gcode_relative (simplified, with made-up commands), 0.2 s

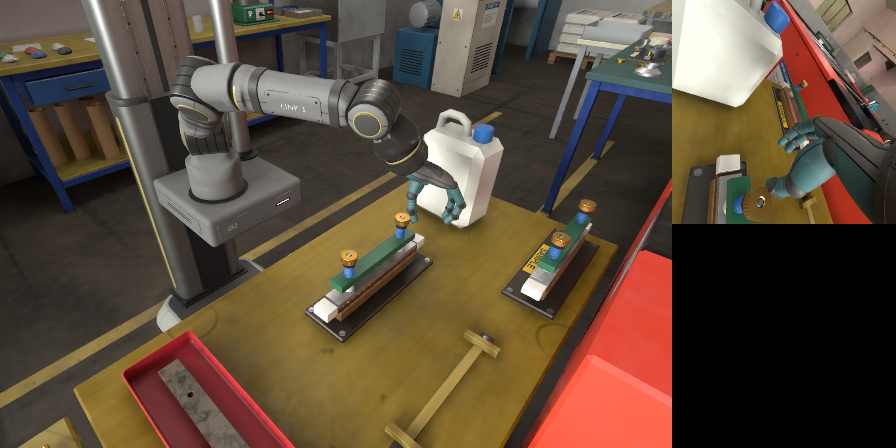R 615 92 120, 0 0 -100, 70 71 -1, 43, tips 7 15 104, 20 70 105, 5 70 105. Base. Camera 876 -404 497, -56 58 -59, 72 70 0

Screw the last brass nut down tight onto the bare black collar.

G91 G1 X2.5 Y-4.1 Z-0.1 A0.0 B0.0 C0.0 S54.4
M100 (thumb) 1.8 -3.2 0.2
